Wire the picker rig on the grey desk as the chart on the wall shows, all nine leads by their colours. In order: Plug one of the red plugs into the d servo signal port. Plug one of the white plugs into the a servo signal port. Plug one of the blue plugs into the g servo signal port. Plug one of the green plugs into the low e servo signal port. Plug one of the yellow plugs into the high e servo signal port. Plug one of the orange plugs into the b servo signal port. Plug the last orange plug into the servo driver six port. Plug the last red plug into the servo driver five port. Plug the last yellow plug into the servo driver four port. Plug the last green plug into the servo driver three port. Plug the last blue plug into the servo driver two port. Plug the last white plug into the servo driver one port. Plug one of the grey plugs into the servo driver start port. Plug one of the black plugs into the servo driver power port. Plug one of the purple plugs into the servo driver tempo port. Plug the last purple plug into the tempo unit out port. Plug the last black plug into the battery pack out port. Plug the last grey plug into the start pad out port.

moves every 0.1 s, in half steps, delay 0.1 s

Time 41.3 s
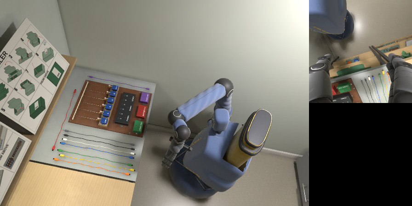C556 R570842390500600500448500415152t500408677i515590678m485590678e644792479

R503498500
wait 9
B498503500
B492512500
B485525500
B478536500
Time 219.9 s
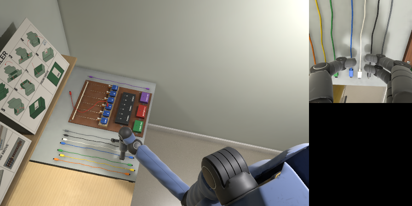C556 R496884406500600500518500598019t500478659i515520660m485520660e593846322

R493502502
R496502502
R500502500
R504502498
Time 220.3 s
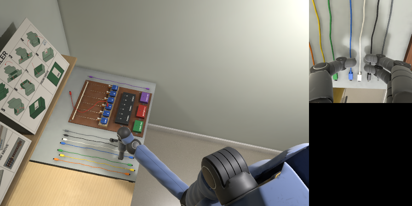C556 R495886406500600500519500598019t500478659i515520660m485520660e592846323

R507504498
R508504497
R507504498
R507504498
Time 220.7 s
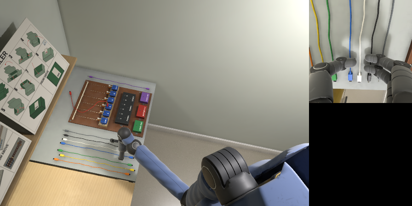C556 R496887406500600500519500598019t500478659i515520660m485520660e593846322

R507504498
R507504498
R507504498
R507504498
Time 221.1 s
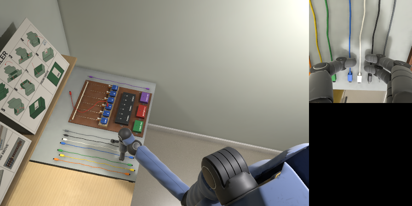C556 R497888406500600500519500598019t500478659i515520660m485520660e594846321

R501496499
hold
hold
hold
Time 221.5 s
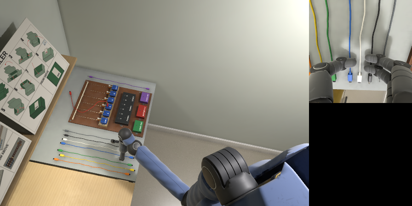C556 R497888406500600500519500598019t500479658i515520660m485520660e594846321

hold
hold
R515498498
R530498495
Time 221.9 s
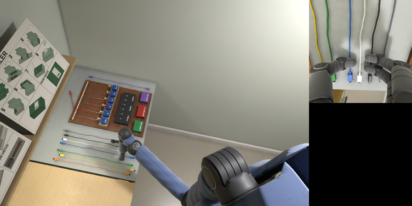C556 R497888406500600500519500598019t500479658i515520660m485520660e594846321

R535498492
R534498493500500503500
R534498493
R531498493
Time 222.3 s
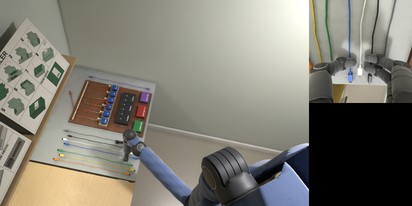C556 R504888404499600500519500598019t500479658i515520660m485520660e598845315

R522498496
R514498497
R507498498
hold
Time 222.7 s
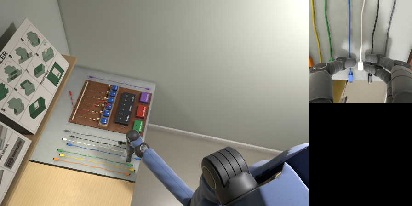C556 R507888403499600500519500598019t500478658i515520660m485520660e600845313

hold
R504498501t500505500i500496500m500496500
R507500501500498500500i500495500m500495500
Rt500505500i500495500m500495500
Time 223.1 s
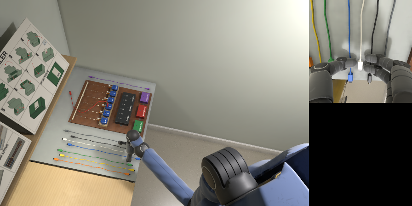C556 R508888404499600500518500598013t500482658i515517660m485517660e600845313

Rt500504500i500495500m500495500
R501500499i500495500m500495500
Rt500498500i500495500m500500499
R501502499i500495500m500501500
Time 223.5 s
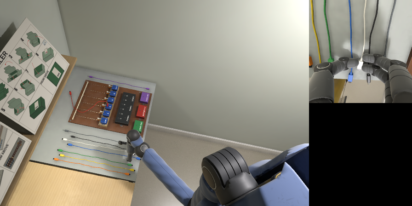C556 R508888404499600500518500598007t500484659i515513660m485514660e600845313

Ri500495500
Rt500501500i500499499
Rt500503500i500499499m500498500
R501498499t500505498i500498498m500497499
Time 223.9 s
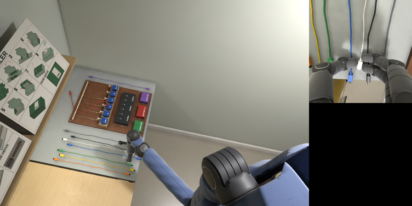C556 R508888404499600500518500598007t500483658i515511660m485514660e600845313

R501494499t500505498i500496498m500496498
R501488499m500496498
R503480500
R503476500t500504498
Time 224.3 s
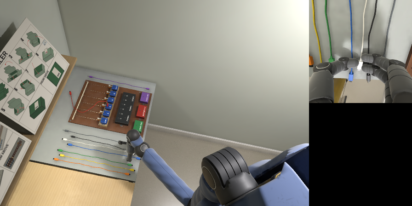C556 R508886404499600500518500598005t500484658i515511660m485514660e600845314

R501476499
R501484499
hold
Rm500497499
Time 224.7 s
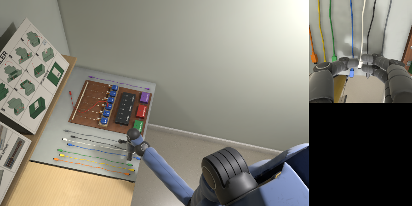C556 R508884404499600500518500598004t500485658i515510660m485513660e600845314

Rt500503499i500497499
hold
R503500497
R501504499
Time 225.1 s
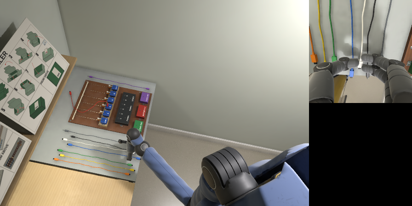C556 R508884404499600500518500598004t500485658i515510660m485514660e600845314

R503508500
R503508500
R503508497
R501508499
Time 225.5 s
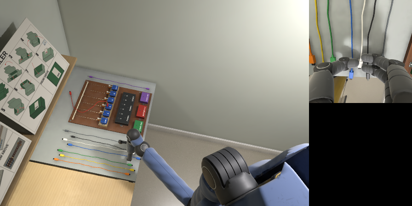C556 R508886404499600500518500598004t500485658i515510660m485514660e600845314

R503508500
R503506500
R501496499i500496498m500496499
hold
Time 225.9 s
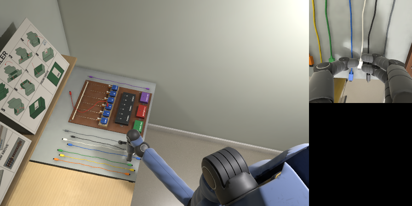C556 R508887404500600500518500598004t500485658i515510661m485513660e600845314

R503494500
Rt500504499
hold
R501498499
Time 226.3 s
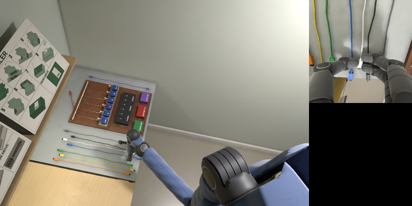C556 R508887404499600500518500598004t500485659i515510661m485513660e600845314

Rt500503498i500497498m500497498
R501496499500498500500t500500499i500502498m500501499
Rt500495500i500507499m500505500
Rt500493501i500509500m500507500
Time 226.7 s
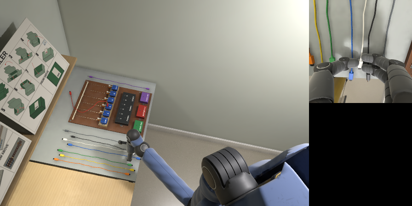C556 R508887404499600500517500599007t500484658i515513660m485515660e600845314

R503494500i500508500
R503488500501500499500t500497500m500503500
R503482500
R503474500
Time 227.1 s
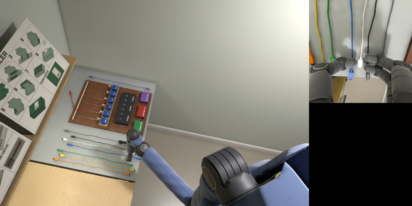C556 R508885404500600501517499599019t500479659i515520660m485520660e601845315

R501474499
hold
R501494499
hold
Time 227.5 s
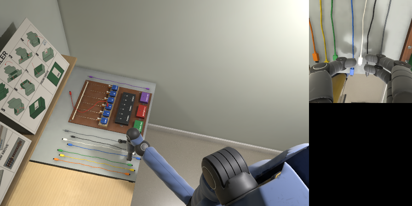C556 R508882404500600500517499599019t500478658i515520660m485520660e601845316

hold
R500498500
R499502501
R497504500500502500500
R497504500
R496504502
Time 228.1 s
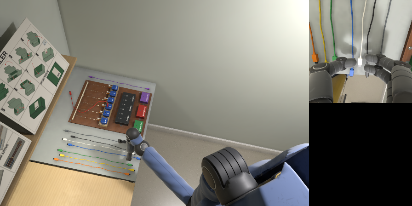C556 R507883404500600500518500598019t500478658i515520660m485520660e600845317

R494504500499502501500
R494504500
R496504502500502500500
R496504502
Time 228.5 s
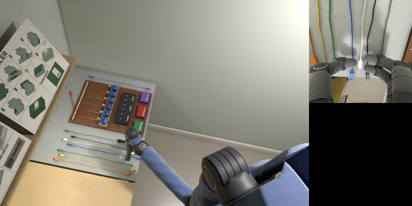C556 R505884404500600500519500598019t500478658i515520660m485520660e599845317

R497504500
R499504499
R501504499
R504506498
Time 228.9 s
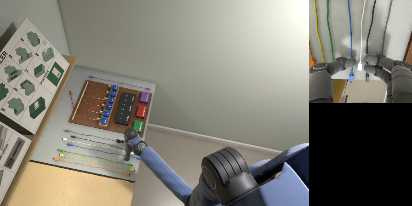C556 R504886405500600500519500598019t500478658i515520660m485520660e599845317

R507506498
R507506498
R507504498
R507504498
